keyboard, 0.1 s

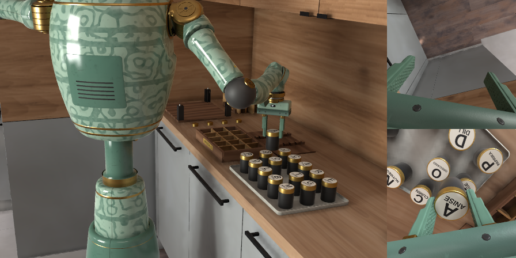R 286 523 1619, 1 100 -2, -93 1 37, 47. L -530 310 2082, 0 100 0, -98 0 20, 110. Base. Camera 674, 0 30 95, 100 -1 0

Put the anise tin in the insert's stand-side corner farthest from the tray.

R> a6 f1 w22 x6
